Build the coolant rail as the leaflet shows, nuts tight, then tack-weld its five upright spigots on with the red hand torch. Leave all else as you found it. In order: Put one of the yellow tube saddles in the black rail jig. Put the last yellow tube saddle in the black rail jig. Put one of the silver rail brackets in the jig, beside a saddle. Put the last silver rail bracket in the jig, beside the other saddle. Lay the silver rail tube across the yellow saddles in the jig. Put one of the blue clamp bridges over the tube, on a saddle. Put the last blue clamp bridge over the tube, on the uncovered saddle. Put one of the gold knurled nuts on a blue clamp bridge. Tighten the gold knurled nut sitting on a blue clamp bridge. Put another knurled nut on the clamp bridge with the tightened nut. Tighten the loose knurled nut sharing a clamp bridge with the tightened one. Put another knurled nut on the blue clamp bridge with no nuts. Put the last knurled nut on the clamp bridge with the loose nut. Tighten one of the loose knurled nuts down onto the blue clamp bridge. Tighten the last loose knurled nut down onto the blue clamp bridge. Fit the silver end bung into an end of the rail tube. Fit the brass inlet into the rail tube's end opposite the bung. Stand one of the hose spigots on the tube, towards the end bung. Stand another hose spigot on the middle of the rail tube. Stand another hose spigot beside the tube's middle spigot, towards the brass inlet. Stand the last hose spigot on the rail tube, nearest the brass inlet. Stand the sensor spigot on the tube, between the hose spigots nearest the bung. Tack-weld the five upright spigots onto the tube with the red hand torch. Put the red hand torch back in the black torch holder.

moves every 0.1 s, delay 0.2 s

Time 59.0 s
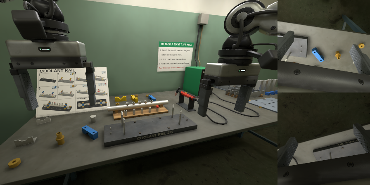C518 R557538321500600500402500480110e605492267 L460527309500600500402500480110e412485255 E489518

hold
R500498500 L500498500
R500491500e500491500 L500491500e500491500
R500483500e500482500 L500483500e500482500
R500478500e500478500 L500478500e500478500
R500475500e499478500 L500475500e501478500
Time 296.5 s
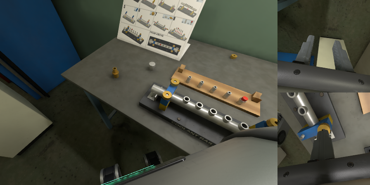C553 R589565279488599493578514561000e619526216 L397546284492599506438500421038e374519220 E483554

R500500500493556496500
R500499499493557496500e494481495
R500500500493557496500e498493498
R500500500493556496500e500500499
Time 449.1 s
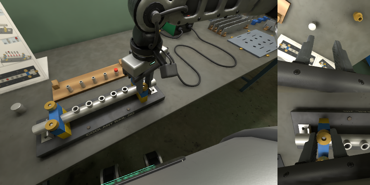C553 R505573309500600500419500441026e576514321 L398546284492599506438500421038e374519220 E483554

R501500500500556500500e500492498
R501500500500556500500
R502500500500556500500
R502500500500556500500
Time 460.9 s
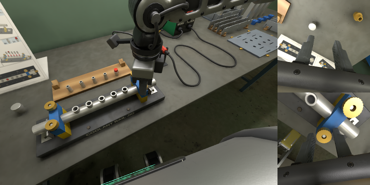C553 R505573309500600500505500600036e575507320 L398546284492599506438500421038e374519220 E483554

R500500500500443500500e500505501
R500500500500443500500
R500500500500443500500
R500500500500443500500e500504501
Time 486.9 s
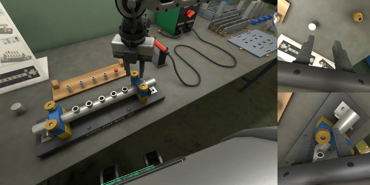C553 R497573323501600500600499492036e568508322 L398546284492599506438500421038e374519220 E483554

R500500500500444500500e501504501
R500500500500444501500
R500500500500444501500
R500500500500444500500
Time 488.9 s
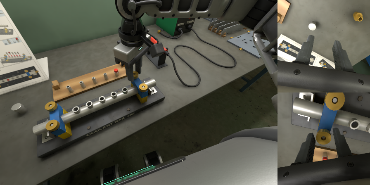C553 R497573323500600500453500412036e569521324 L398546284492599506438500421038e374519220 E483554

hold
hold
hold
R500500500499504500500
R500500500500524500500
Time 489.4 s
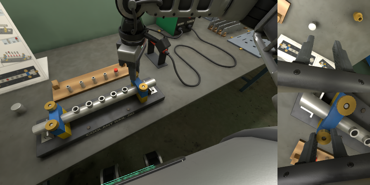C553 R497573323500600500470500405027e569520324 L398546284492599506438500421038e373519220 E483554

R500500500500545500500e501494499
R500500500500554500500
R500500500500556500500
R500500500500556500500
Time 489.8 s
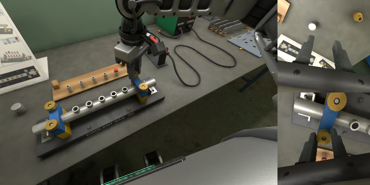C553 R497573323501600500439500421027e569519324 L398546284492599506438500421038e374519220 E483554

R500500500500556500500
R501500501500556500500e500494499
R501500501501556499500
R501500501501556499500
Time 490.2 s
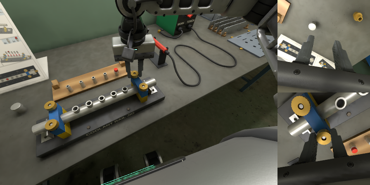C553 R497573323500600499400500495027e569518324 L398545284492599506438500421038e374519220 E483554

R502500501500556499500
R502500500500557499500
R502500500500557499500e499494499
R502500500500556499500
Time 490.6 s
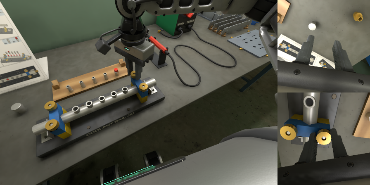C553 R497573323500600500423500564027e569516324 L398546284492599506438500421038e374519220 E483554

R502500500500556499500
R503500499500556499500e500491498
R503500499500556499500
R502500499500556499500
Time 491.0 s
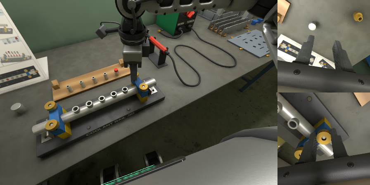C553 R497573323500600500500500600027e569514323 L398546284492599506438500421038e374519220 E483554

R502500499500556499500
R502500498500556499500
R502500498499556499500
R502500498499556499500e499491498
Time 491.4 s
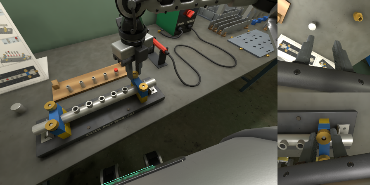C553 R497573323500600500582500557027e569511322 L398546284492599506438500421038e374519220 E483554

R501500498500556499500
R501500498500556499500
R501500498500555499500
R501500498500555500500
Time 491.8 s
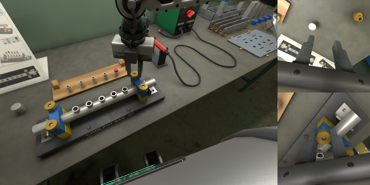C553 R497573323500600500597500474027e568508322 L398546284492599506438500421038e374519220 E483554

R501500498499552500500e498491497
R500500499499532500500
R500500499500511500500
hold
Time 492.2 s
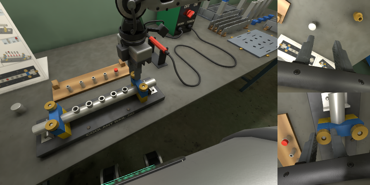C553 R497573323500600500554500416027e568505321 L398546284492599506438500421038e374519220 E483554

hold
R500500499500500500510
hold
hold
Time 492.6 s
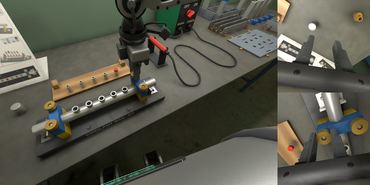C553 R497573323500600500537500407027e568504321 L398546284492599506438500421038e374519220 E483554

hold
R500500500500496500500
R500500500500476500500
R500500500499455500500
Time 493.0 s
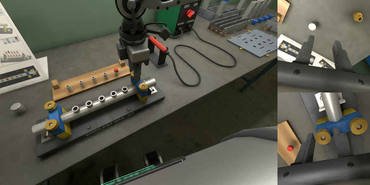C553 R497573323500600500537500407037e568504321 L398546284492599506438500421038e374519220 E483554

R500500500499446500500
R500500500500444500500
R500500500500444500500
R500501500500444500500e501504501
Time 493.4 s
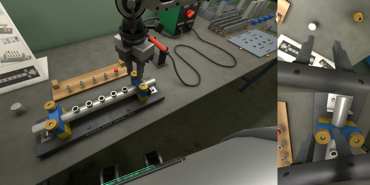C553 R497573323500600499581499442037e568507321 L398546284492599506438500421038e374519220 E483554

R500501500500444500500
R500500500500443500500
R500500500500444501500
R500500500499444501500
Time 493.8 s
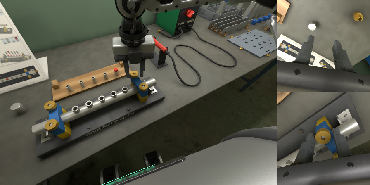C553 R497573323501600500597499524037e568509322 L398545284492599506438500421038e374519220 E483554

R500500500500444500500e500503501
R500500501500444500500
R500500500500444500500
R500500500500444500500
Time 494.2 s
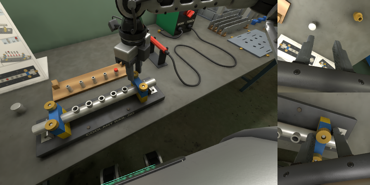C553 R497573323500600500545500590037e569513323 L398546284492599506438500421038e374519220 E483554

R500500500500444500500
R500500500499444500500e502502500
R500500500499444500500
R500500500500444500500
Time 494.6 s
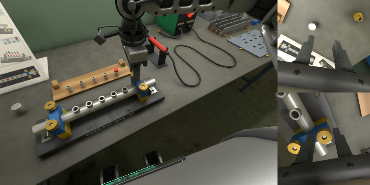C553 R497573323500600500461500592037e569516323 L398546284492599506438500421038e374519220 E483554

R500500500500444500500
R500500500499444500500
R500500500499444500500e501501500
R500500500500448500500
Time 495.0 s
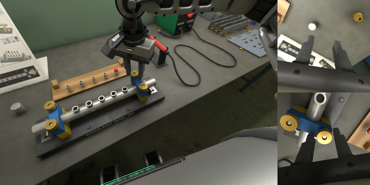C553 R497573323501600500405501530037e569517324 L398545284492599506438500421038e374519220 E483554

R500500500500468500500
R500500500500489500464
hold
hold
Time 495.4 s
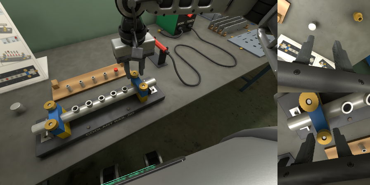C553 R497573323501600500407500464037e569518324 L398545284492599506438500421038e374519220 E483554

hold
hold
hold
R501500500500504500500
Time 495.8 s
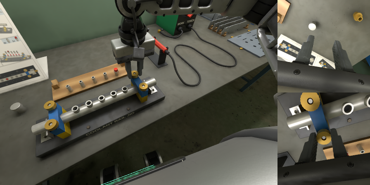C553 R497573323500600500408500460027e569518324 L398545284492599506438500421038e374519220 E483554

R501500500500524500500
R501500500500546500500
R501500500500555500500
R501500500500556500500
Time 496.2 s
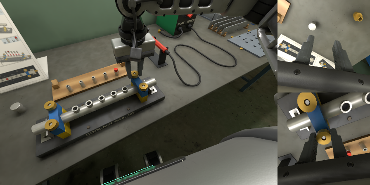C553 R497573323500600500403500475027e569518324 L398545284492599506438500421038e374519220 E483554

R501500500500557499500e501492499
R501500500500557499500
R502500500500557499500
R502500500500557499500
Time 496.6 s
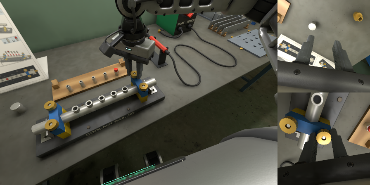C553 R497573323500600500417500556027e569516323 L398545284492599506438500421038e374519220 E483554

R502500500500557499500
R502500500500557499500
R502500499500557499500e498493499
R502500499500557499500
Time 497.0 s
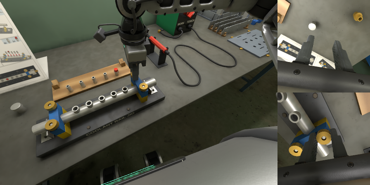C553 R497573323500600500488500599027e569515323 L398546284492599506438500421038e374519220 E483554

R502500499500557499500
R502500499500557499500e499491498
R502500499500557499500
R502500499500557499500
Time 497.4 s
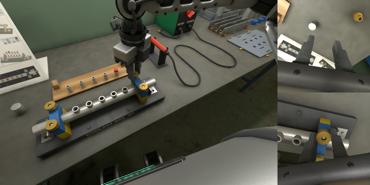C553 R497573323500600500568500573027e569513323 L398546284492599506438500421038e374519220 E483554

R501500499500557499500
R501500499500557499500
R501500500500558500500e499491498
R501501500500559500500
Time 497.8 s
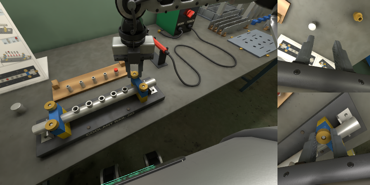C553 R497573323500600500600500497027e568509322 L398546284492599506438500421038e374519220 E483554

R501501500500558499500
R501501499500554499500
R501500499500534500500
R501500499499512500500
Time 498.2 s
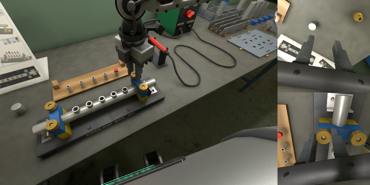C553 R497574323500600500563500422028e568506321 L398546284492599506438500421038e374519220 E483554

hold
hold
R501500499500501500511
hold
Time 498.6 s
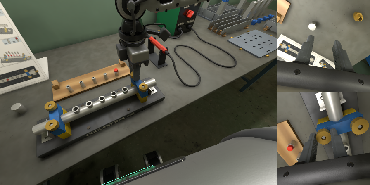C553 R497574323500600500537500407027e568506321 L398546284492599506438500421038e374519220 E483554

hold
hold
hold
hold
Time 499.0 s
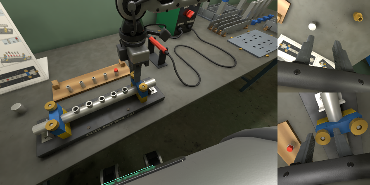C553 R497574323500600500537500407038e568506321 L398546284492599506438500421038e373519220 E483554

R500491500 L499508504501496502509
R501481500500498500500 L498517508502491505500
R505478501499489500500 L497528513503486509500
R510480502499479500500e511493494 L497537519505481513500
R514486503499473500500 L497544522506477515500
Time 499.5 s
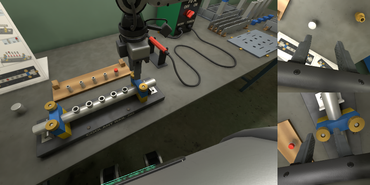C553 R497570323500600500538500407038e569504320 L397550286488599507444499417047e373520221 E483554

R516492503499469500500 L496546522506475515500
R516495502499467500500 L496544521506477514500
R517495502499467500500 L497539518505480512500
R517495503499467500500 L498529511503487508500e506508522
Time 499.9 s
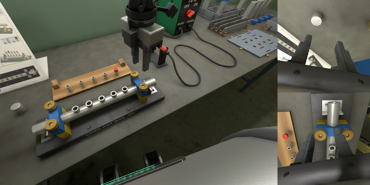C553 R503562324500600499570499429038e575503318 L395568295465593506475497403047e374523232 E483554

R516495503499467500500 L499519505502494504500e503504510
R516495502499467500500 L499509501e501502502
R517495502499468500500 L500503500
R517495503499468500500
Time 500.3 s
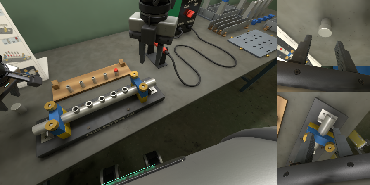C553 R510561325501600498594499466038e581506317 L394581300452588502496499400047e377527242 E483554

R517494503499467500500
R516494503499467499500
R516495503499467499500
R517495503499467500500e511503494
